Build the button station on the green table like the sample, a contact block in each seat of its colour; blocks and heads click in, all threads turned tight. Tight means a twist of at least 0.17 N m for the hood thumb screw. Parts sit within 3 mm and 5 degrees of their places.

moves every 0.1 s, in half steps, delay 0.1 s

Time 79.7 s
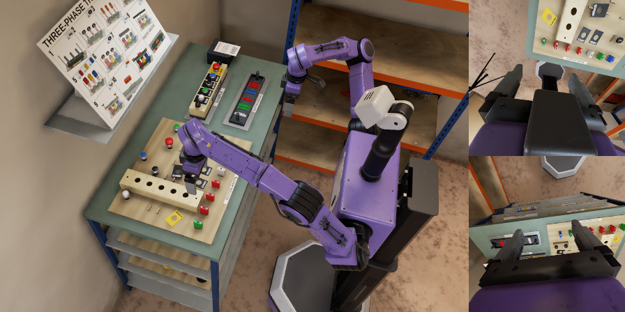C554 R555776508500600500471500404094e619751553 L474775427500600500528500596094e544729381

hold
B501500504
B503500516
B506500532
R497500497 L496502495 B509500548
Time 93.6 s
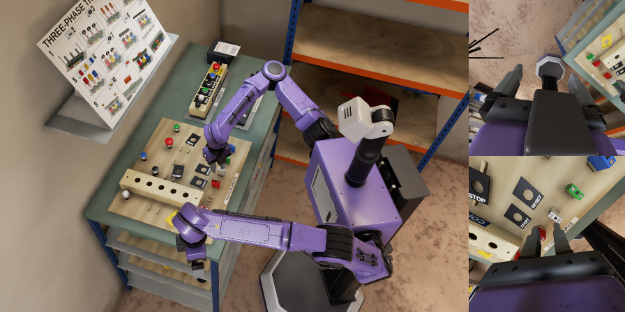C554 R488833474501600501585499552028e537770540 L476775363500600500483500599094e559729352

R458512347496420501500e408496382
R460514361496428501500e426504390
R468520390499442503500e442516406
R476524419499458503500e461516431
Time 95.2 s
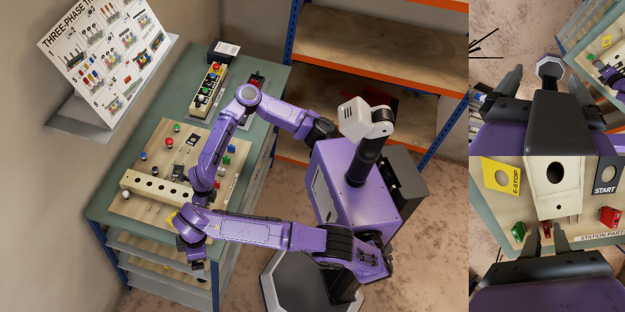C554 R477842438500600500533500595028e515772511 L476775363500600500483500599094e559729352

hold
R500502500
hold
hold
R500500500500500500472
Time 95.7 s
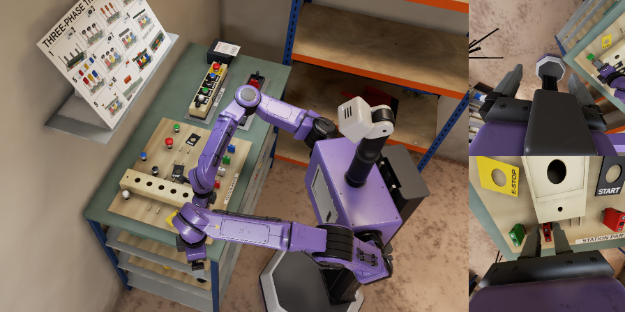C554 R477844438500600500533500595028e515773511 L476775363500600500483500599094e559729352

hold
hold
hold
R500484500
R500458500
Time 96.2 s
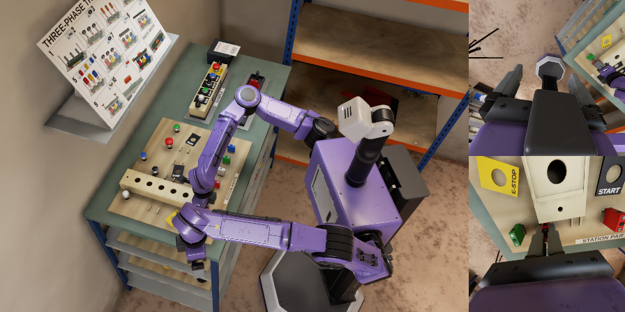C554 R477844438500600500533500595011e515773511 L476775363500600500483500599094e559729352

R503426508500504500500
R507398521500512500500e522456522
R516400554500532500500e539454550
R530426598500558500500e557468584
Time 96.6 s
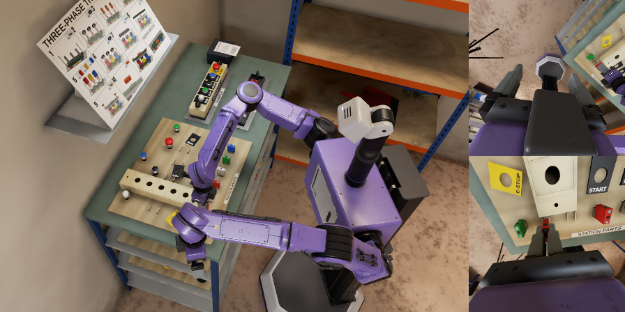C554 R477834439500600500535500594011e516768512 L476776362500600500483500599094e559729352

R539460637500582500500e577484613
R546484658501594497500e592502625
R548496663501600497500e601520620
R550502663501600497500
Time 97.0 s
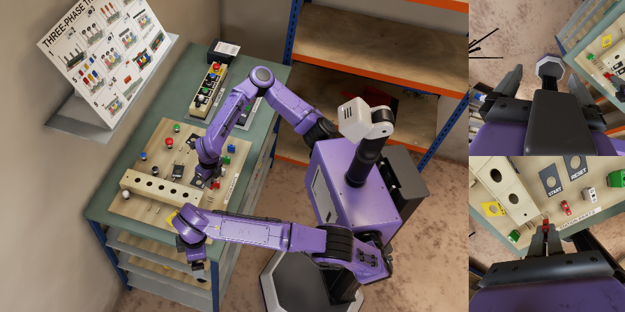C554 R482824458499600499568501573011e528764529 L476776363500600500483500599094e559729352

R550504663501600497500
R550504663501600497500
R550506663501600497500
R550506663501602497500
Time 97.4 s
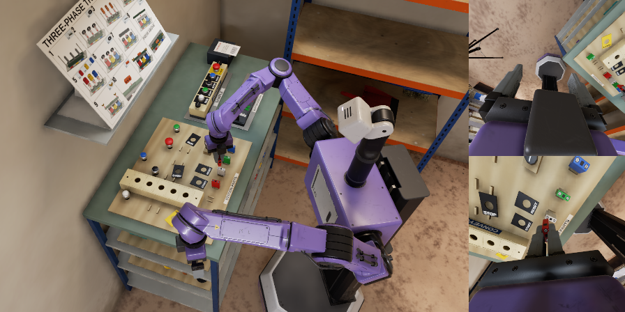C554 R491824485499600499597501523011e548773547 L476776362500600500483500599094e559729352

R548506661501602497500
R548506661501600497500e607614520
R548506661503600497500
R549506665503600497500
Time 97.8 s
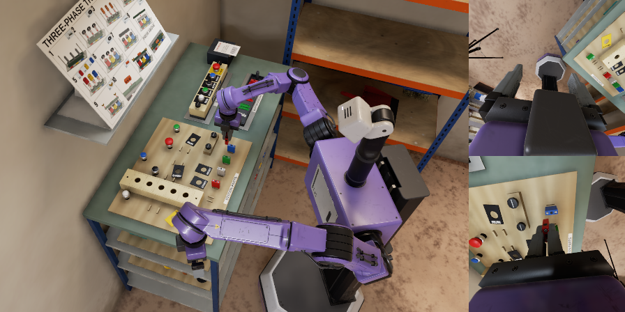C554 R499825512499600499594500466011e568793555 L476775363500600500483500599094e559729352

R549504667504602499500
R549504667502602499500e588514497
R549504667502602499500e580496498
R549504667501602497500
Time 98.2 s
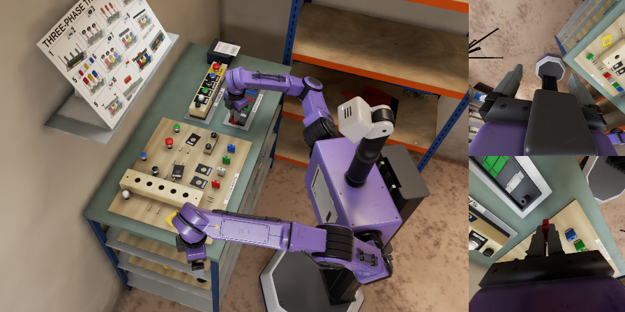C554 R507826539499600499560500420011e584803555 L476775363500600500483500599094e559729352

R548506663503600497500e550484497
R546512658503596497500e539486497
R543524642504586499500
R538536622502574499500
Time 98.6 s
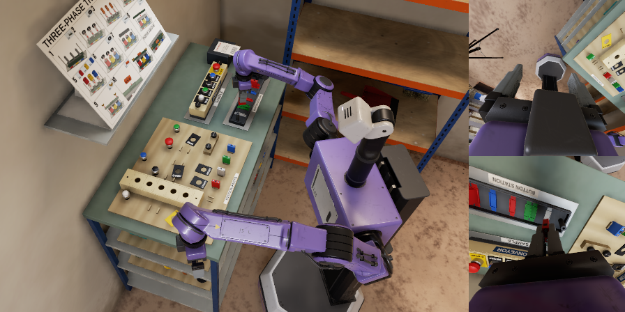C554 R515827566500600499507499400011e593800554 L476775363500600500483500599094e559729352

R528546594503558501500
R520552565502540499500
R511550538502524499500
R507538519
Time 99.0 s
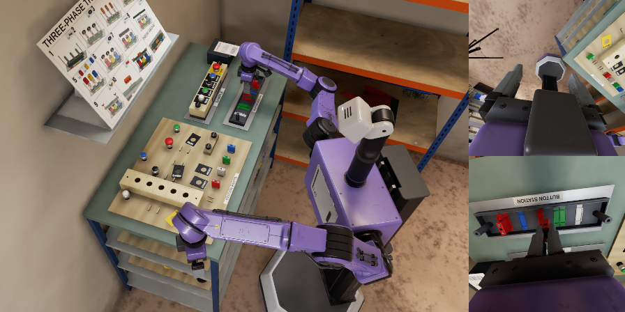C554 R521834583500600499470499404011e595802554 L476775363500600500483500599094e559729352

R503522508
hold
hold
hold
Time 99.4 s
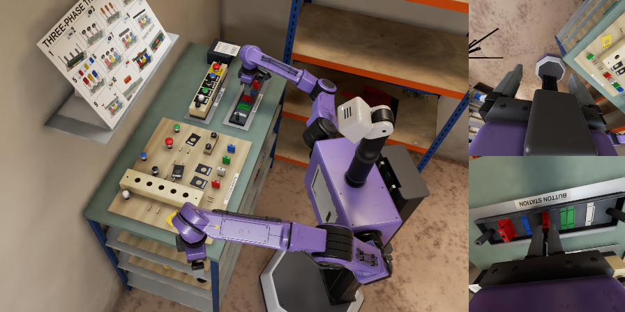C554 R521839586500600500466500406011e596804553 L476775363500600500483500599094e559729352

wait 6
R500512500
R500524500
R502528499e504518494
R502524499e502518495
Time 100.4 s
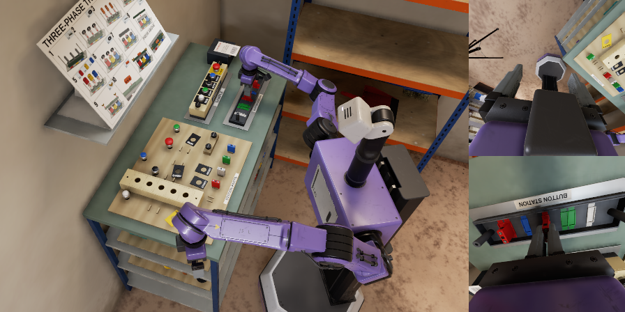C554 R521840586501600500466500406011e596804553 L476775363500600500483500599094e559729352

R500520500
R501520502
R499524504
R500530506497502499500
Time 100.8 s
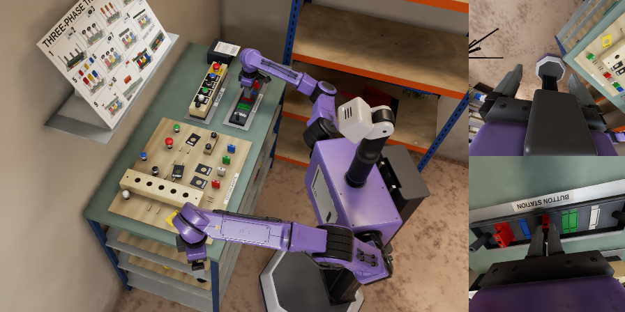C554 R522843586500600500466500406011e596806552 L477775362500600500483500599094e559729352

R500530506
R499528504
R499516503
R498504501500500500500
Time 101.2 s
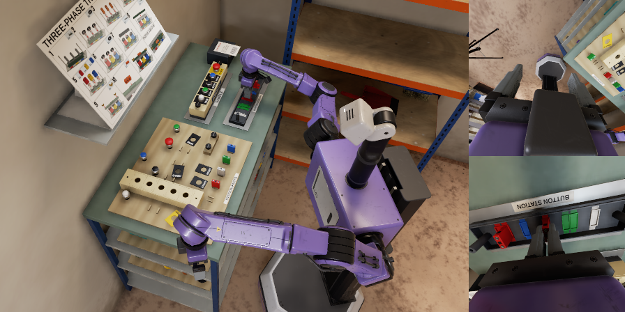C554 R522843586500600500466500406011e596806552 L477776361500600500483500599094e559729352

R497502499
hold
hold
hold
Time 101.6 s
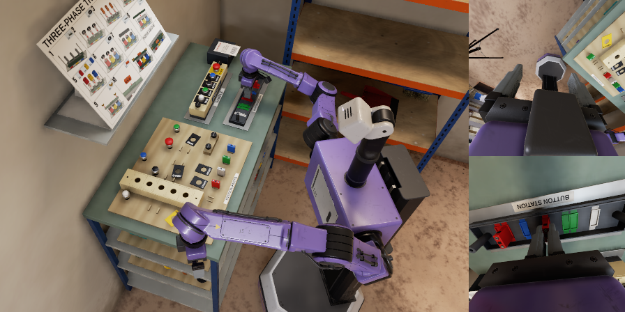C554 R522843586500600500466500406011e597806552 L477775363500600500483500599094e559729352

R500500500
hold
hold
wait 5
R500500500500500500537
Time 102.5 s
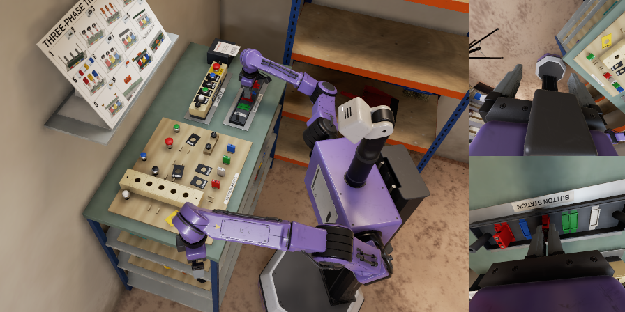C554 R522843586500600500466500406011e597806552 L476775363500600500483500599094e559729352

hold
hold
hold
R500494500
R499472498
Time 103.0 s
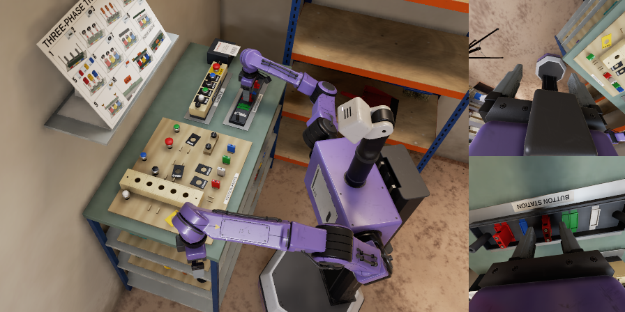C554 R522843586500600500466500406048e597806552 L476775363500600500483500599094e559729352

R497450491500496500500
R489436457500476500500
R479438421500452500500
R472456383500428500500e497488503
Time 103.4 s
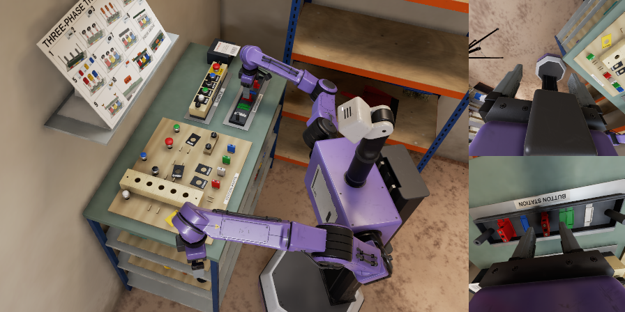C554 R521837584500600500469500405048e597803553 L476775363500600500483500599094e559729352

R467478363499414498500e486500503
R465494351499408498500
R464504347499406498500
R464508347498404501500
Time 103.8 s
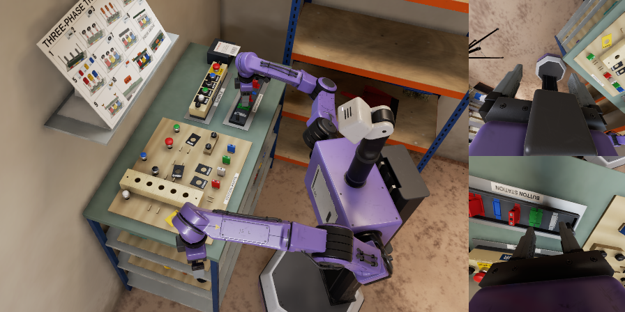C554 R516831563500600501513501401048e595802554 L476775362500600500483500599094e559729352

R464508347498404501500
R463510345498404501500
R464510347497406499500
R465514357497412499500
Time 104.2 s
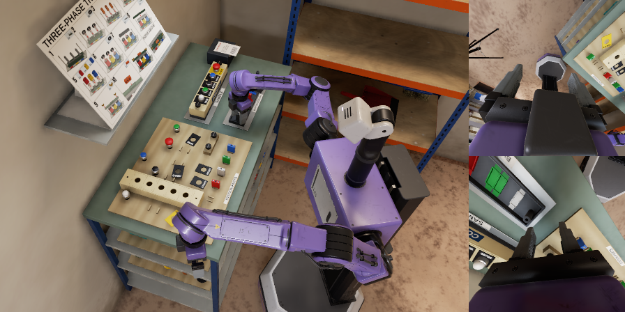C554 R509833538500600501563501423048e588801555 L476775363500600500483500599094e559729352

R471518373498420501500
R478522400498438501500
R484524429498454501500
R491518461
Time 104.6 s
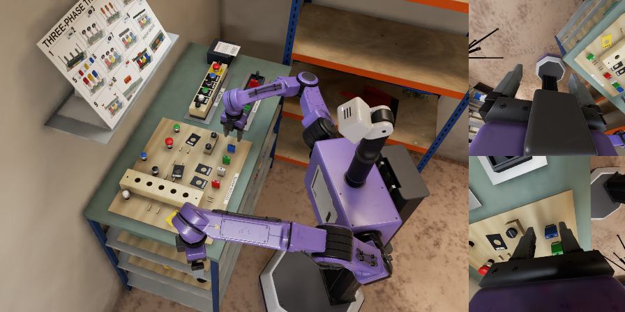C554 R504835516500600500592500460048e576796556 L476776363500600500483500599094e559729352

hold
R498502494
hold
hold
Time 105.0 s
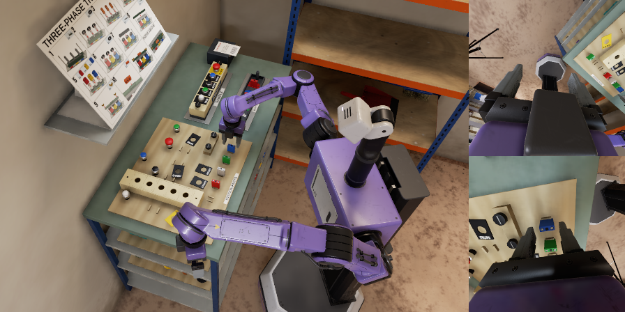C554 R502838511500600500595500470048e573795556 L476775363500600500483500599094e559729352

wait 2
R499518498500504500500
R499532496500506500500
R499538496500506500500
R499532498
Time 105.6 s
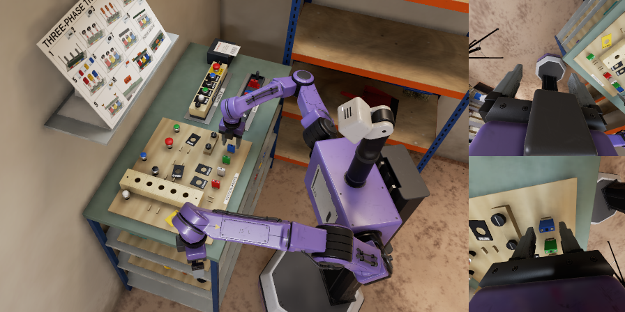C554 R502840511500600500595500469048e573795556 L476775363500600500483500599094e559729352

R500520500
hold
hold
hold
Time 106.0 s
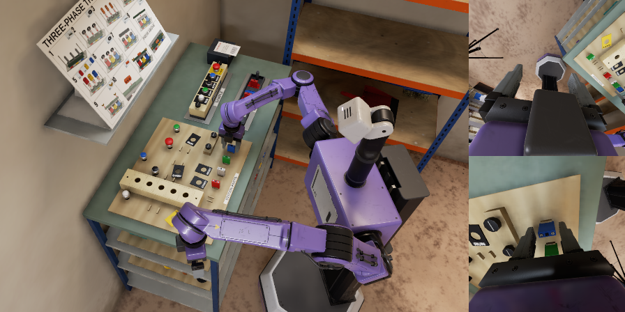C554 R502844511500600500594500467048e573795556 L476775363500600500483500599094e559729352

R500500500500500500472
hold
hold
hold
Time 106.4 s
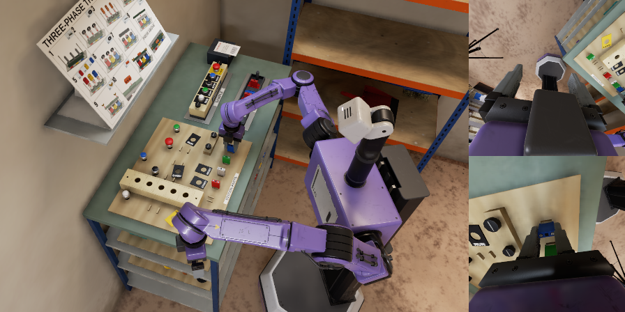C554 R502844511500600500594500467031e573795556 L476775363500600500483500599094e559729352

R500496500
R500472500
R502444506
R510420535e513510500
R520414571e536528500
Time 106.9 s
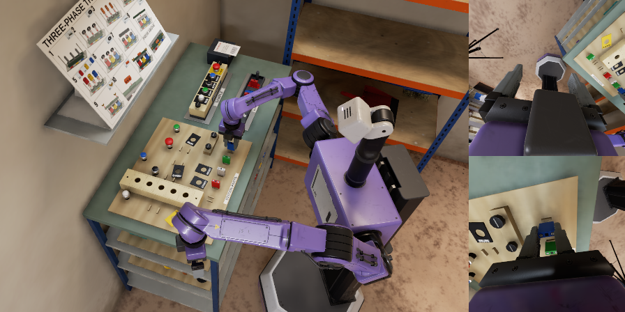C554 R502839511500600500594500467031e573795556 L476776363500600500483500599094e559729352

R529430615e559540499
R537452644502502499500
R541474661502502499500e576528495
R543486667e572510494
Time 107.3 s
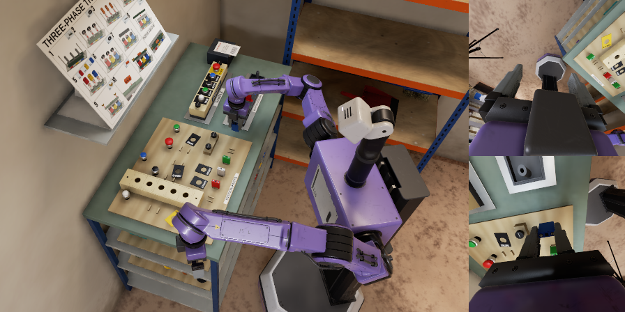C554 R507827530499600499594500467031e581800555 L476775363500600500483500599094e559729352

R544490669e570496495
R546492668e556486496
R546494670e541486496
R546496670e529484498
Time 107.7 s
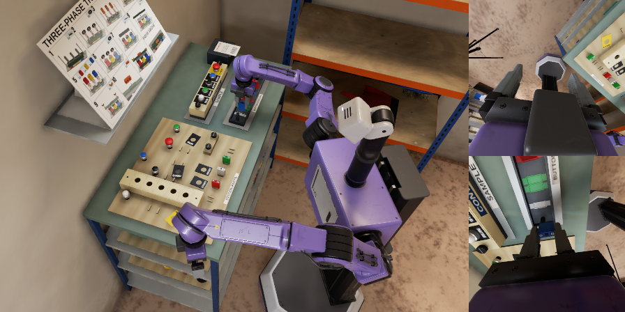C554 R515826557500600499594500466031e592801554 L476775363500600500483500599094e559729352

R544504665e513490500
R541514655e502498499
R536532634e494508500
R529548608e489522498
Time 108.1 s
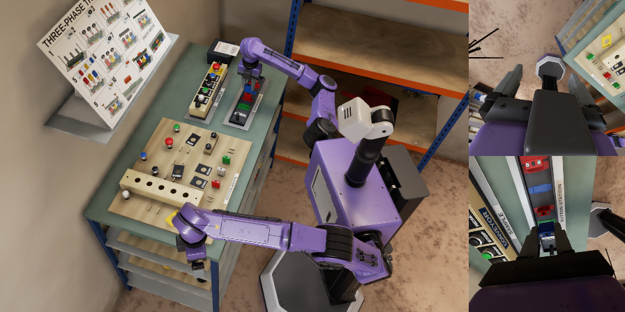C554 R522827584500600499594500466031e595799554 L476775363500600500483500599094e559729352

R519560574
R512558547
R506548523502502499500
R503532509
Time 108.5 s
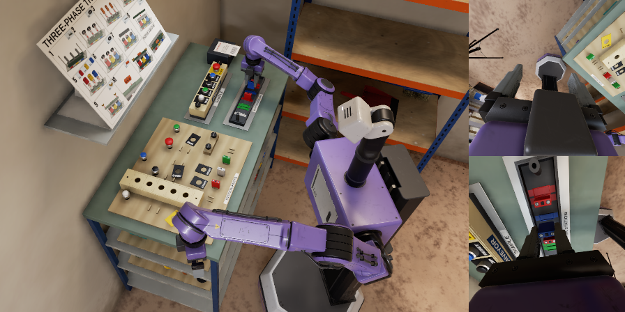C554 R525836597500600499594500466031e594803554 L476775363500600500483500599094e559729352

hold
hold
hold
R500500500
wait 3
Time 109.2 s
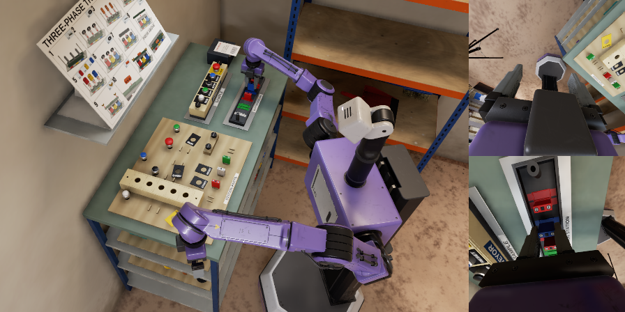C554 R526839597500600500594500465031e594805553 L476775363500600500483500599094e559729352

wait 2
R500512500
R502524499
R502528499
R502522499
R501520502
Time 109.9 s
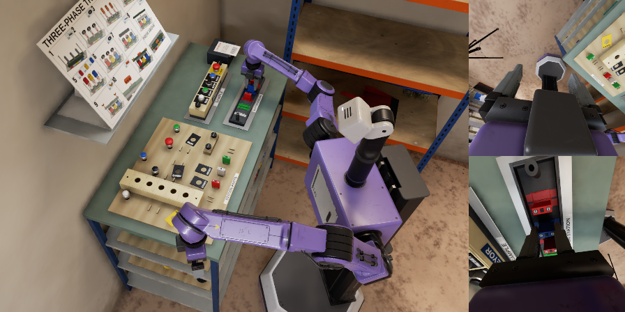C554 R526842597500600500594500466031e594806553 L476775363500600500483500599094e559729352

R501520504
R502526506499500498500
R502532506
R503534508
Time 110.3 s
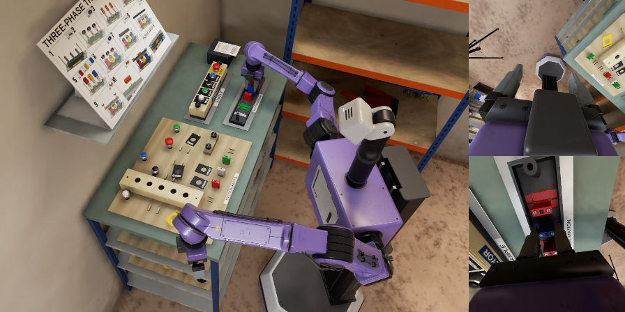C554 R526843597499600501594501466031e594807553 L477775362500600500483500599094e559729352

R503530508
R501518504
R501506502500500500500
R500502500
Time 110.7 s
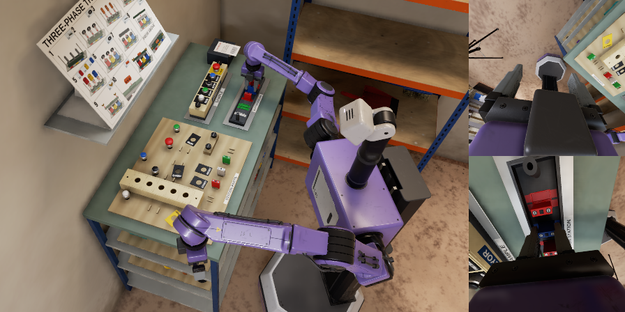C554 R526843597500600500594500466031e594806553 L477776361500600500483500599094e559729352

hold
hold
hold
R500502500500500500517
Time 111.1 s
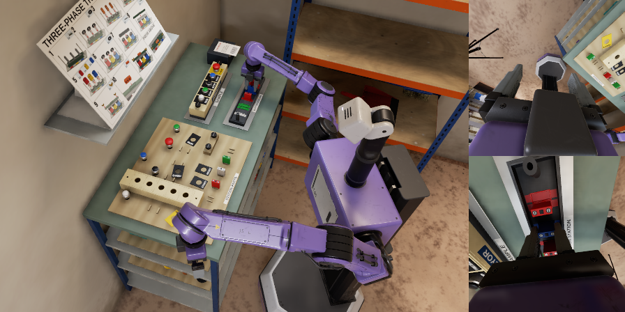C554 R526843597500600500594500466031e595806553 L476775362500600500483500599094e559729352

hold
hold
hold
R500496500e497506499
R500474494
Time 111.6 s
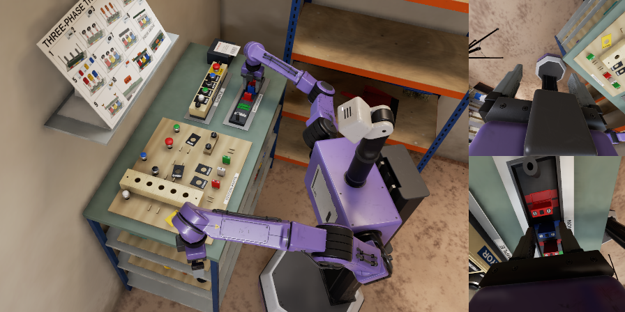C554 R526844597500600500594500466048e595806553 L476775363500600500483500599094e559729352

R497450484
R489430455
R479426422
R470440388500498500500
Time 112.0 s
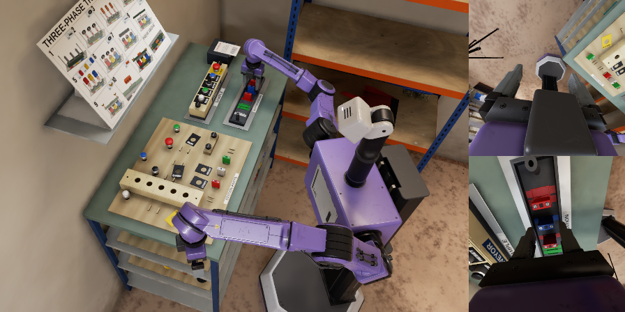C554 R525837595500600500594500466048e595804553 L476775363500600500483500599094e559729352

R464462364
R460484353e505482502
R460500347e495484504
R459506345e485488505
